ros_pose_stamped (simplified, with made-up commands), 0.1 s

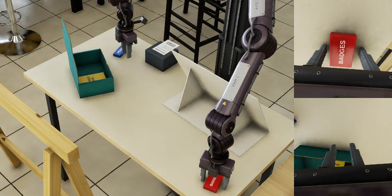R 398 -164 143, 0 0 -100, -1 100 0, 30. L 437 533 12, 0 0 -100, -53 85 0, 72. Base. Camera 1159 1253 1240, -40 -65 -65, -85 52 0
right_pose: {position: {x: 0.3978, y: -0.1643, z: 0.1434}, orientation: {x: -0.005, y: 1.000, z: -0.002, w: 0.001}}
right_gripper: {position: 0.0296}
left_pose: {position: {x: 0.4373, y: 0.5328, z: 0.0121}, orientation: {x: 0.273, y: -0.962, z: 0.001, w: 0.000}}
left_gripper: {position: 0.0715}
base: {forward: 0.0000, left: 0.0000, turn_left: 0.000}

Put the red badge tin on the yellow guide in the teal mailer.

right_pose: {position: {x: 0.3979, y: -0.1643, z: 0.1433}, orientation: {x: -0.005, y: 1.000, z: -0.002, w: 0.001}}
left_pose: {position: {x: 0.4369, y: 0.5330, z: 0.0115}, orientation: {x: 0.273, y: -0.962, z: 0.002, w: 0.000}}
left_gripper: {position: 0.0454}
base: {forward: 0.0001, left: -0.0002, turn_left: 0.000}
